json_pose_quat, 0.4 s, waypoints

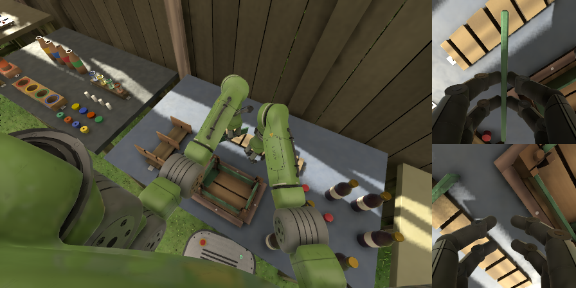R 492 -27 117, -1 0 -100, -66 75 1, 17, tips 19 -16 147, 18 17 147, -18 17 146, -18 -17 146. L 544 109 145, 1 0 -100, -76 -65 -1, 2, tips 19 8 146, 18 -9 147, -18 -9 146, -18 9 146. Base. Camera 99 22 800, 49 16 -85, 32 -95 0
{"right": {"position": [0.492, -0.027, 0.117], "rotation": [0.002, 0.355, -0.935, -0.002], "gripper": 0.017, "thumb": [0.019, -0.016, 0.147], "index": [0.018, 0.017, 0.147], "middle": [-0.018, 0.017, 0.146], "ring": [-0.018, -0.017, 0.146]}, "left": {"position": [0.544, 0.109, 0.145], "rotation": [0.003, -0.908, 0.418, -0.005], "gripper": 0.002, "thumb": [0.019, 0.008, 0.146], "index": [0.018, -0.009, 0.147], "middle": [-0.018, -0.009, 0.146], "ring": [-0.018, 0.009, 0.146]}, "base": [0.000, 0.000, 0.000]}

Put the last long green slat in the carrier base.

{"right": {"position": [0.519, -0.087, 0.098], "rotation": [-0.001, 0.137, -0.991, 0.001], "gripper": 0.018, "middle": [-0.018, 0.017, 0.147]}, "left": {"position": [0.479, 0.074, 0.158], "rotation": [0.000, -0.789, 0.615, 0.000], "gripper": 0.000, "thumb": [0.019, -0.015, 0.133], "index": [0.018, 0.024, 0.126], "middle": [-0.018, 0.024, 0.126], "ring": [-0.018, -0.022, 0.127]}}
